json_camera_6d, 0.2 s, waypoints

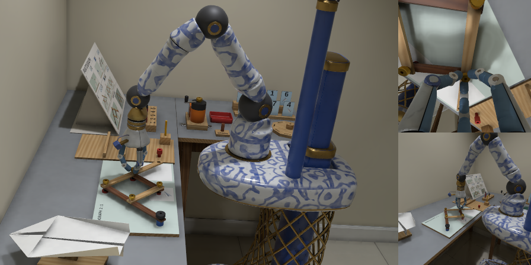R -215 117 1677, -10 90 41, -45 -41 79, 13, tips 0 -13 146, 14 7 146, -13 6 145. Base. Camera 862, 10 -91 -40
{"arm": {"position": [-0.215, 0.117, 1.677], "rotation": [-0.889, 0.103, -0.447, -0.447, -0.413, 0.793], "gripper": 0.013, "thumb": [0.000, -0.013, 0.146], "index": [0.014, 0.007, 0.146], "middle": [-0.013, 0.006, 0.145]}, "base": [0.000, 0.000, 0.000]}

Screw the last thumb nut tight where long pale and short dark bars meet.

{"arm": {"position": [-0.215, 0.116, 1.679], "rotation": [-0.994, -0.102, -0.033, 0.012, -0.418, 0.908], "gripper": 0.000, "thumb": [0.000, -0.005, 0.142], "index": [-0.001, 0.003, 0.139], "middle": [-0.002, 0.001, 0.139]}, "base": [0.000, 0.000, 0.000]}
